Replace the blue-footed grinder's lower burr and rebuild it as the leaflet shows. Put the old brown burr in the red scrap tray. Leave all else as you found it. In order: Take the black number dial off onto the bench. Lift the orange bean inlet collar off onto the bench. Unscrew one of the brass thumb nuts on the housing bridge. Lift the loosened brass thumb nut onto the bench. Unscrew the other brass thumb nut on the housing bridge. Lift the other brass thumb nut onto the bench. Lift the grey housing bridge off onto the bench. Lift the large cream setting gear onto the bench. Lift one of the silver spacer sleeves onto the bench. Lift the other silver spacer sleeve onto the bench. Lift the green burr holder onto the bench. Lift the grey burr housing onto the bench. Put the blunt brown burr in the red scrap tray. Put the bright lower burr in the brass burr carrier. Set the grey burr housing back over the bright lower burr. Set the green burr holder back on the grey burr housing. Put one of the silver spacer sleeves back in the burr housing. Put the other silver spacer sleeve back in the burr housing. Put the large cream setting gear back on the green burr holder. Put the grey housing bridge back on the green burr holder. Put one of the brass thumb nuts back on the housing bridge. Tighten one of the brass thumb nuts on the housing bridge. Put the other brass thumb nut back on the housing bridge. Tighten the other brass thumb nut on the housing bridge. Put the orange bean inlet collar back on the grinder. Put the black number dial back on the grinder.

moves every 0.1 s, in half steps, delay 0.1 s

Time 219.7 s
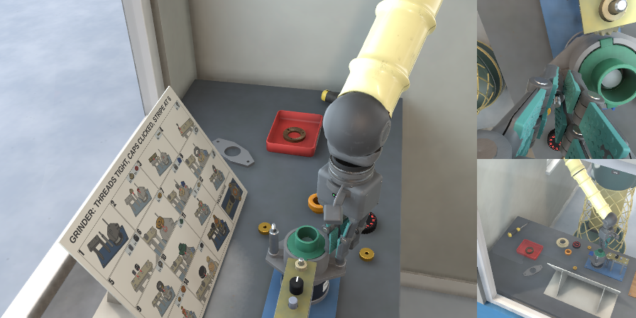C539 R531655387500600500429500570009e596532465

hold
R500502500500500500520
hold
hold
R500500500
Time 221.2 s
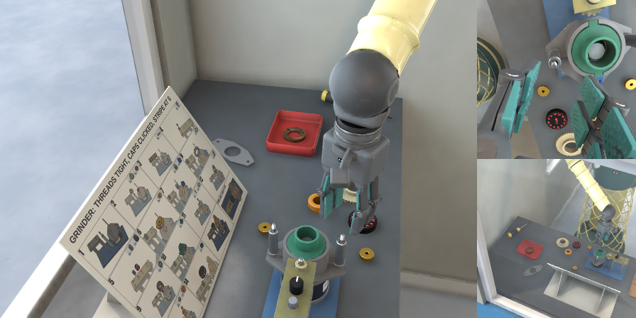C539 R534641395499600500427499568062e603524475

R528516592500492498500e530504576
R527526596500492500500e532508576
R528534592500492500500e531512572
R528540588500492498500e528518565
R525546585500492498500e526522561
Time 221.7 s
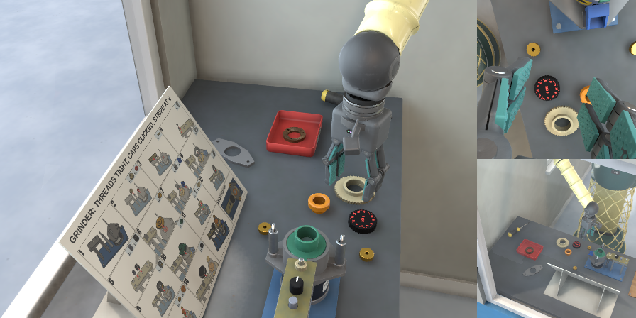C539 R542649420500600499421500562062e612527494

R525552585500492500500e525526559
R523554581500490500500e524528555
R524556577502490500500e522530550
R524560577502492500500
R523558573500492500500
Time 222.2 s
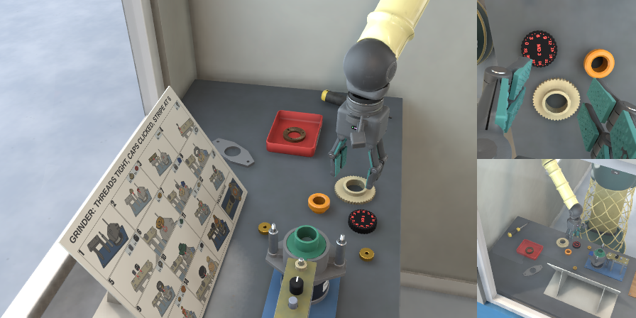C539 R548664442500600500417500555062e618535509

R520554566500494500500
R514542549500496500500e513524531
R511528534502496500500e510522524
R505514517e504512511
hold
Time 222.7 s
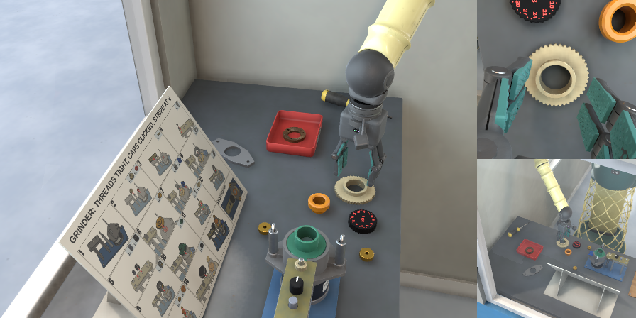C539 R552674455500600500414500551062e622541517

R500498498500500500500
hold
R500502498
R500516498
R500532498
